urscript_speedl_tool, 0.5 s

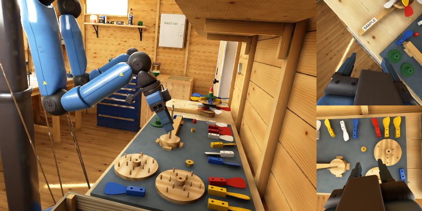R 55 254 664, 49 87 -5, -6 -3 -100, 50. L -45 254 1309, 44 87 23, 41 3 -91, 77. Base. Camera 432, 2 27 96, 100 -8 0

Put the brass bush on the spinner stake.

speedl(in_tool([0.064, 0.063, -0.040, -0.07, 0.43, 0.19]), a=5) # right
rq_move(156) # right
speedl(in_tool([0.040, -0.098, -0.053, 0.07, 0.41, -0.18]), a=5) # left
rq_move(159) # left
set_base([0.000, 0.000, 0.000])
